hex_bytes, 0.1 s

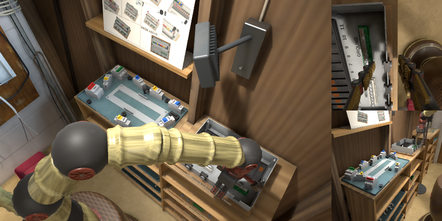R 194 846 309, -4 100 5, -62 1 -78, 55. Base. Camera 919, -1 79 61, 100 1 0

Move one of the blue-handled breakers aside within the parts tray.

7AE7F479E818807837957800800800
